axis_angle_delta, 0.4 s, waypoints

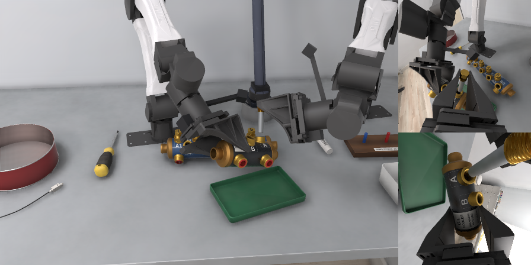R 359 -171 138, 74 36 -56, 42 39 82, 53. L 292 -101 211, -50 -78 -39, -59 63 -50, 19. Camera 999 -386 636, -82 17 -55, 20 98 0

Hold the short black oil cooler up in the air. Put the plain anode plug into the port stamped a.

right position: 0.0 0.0 0.0; rotation: -0.61 0.19 -0.77 0.1; gripper: 4.2
left position: 0.5 -0.2 -0.8; gripper: 0.9
